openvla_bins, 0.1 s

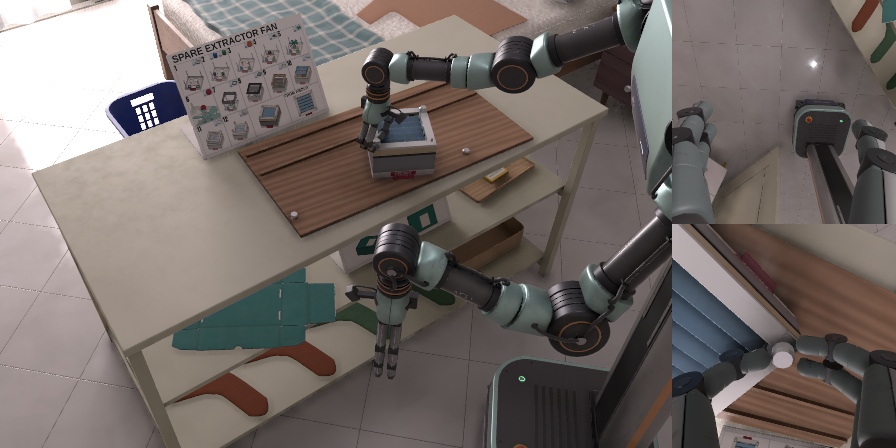R 106 -210 1738, 2 70 72, -58 59 -56, 21, tips 0 -20 129, 12 18 130, -12 19 131. L 101 208 1224, 2 70 71, 20 -70 68, 126, tips 0 75 145, 12 -74 147, -12 -74 147. Base. Camera 1214, -2 -70 -71

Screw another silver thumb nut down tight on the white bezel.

128 128 128 127 100 99 43 128 128 128 128 128 128 128 128 128 128 128 128 128 128 128 255 128 128 128 128 128 128 128 128 128 128 128 128
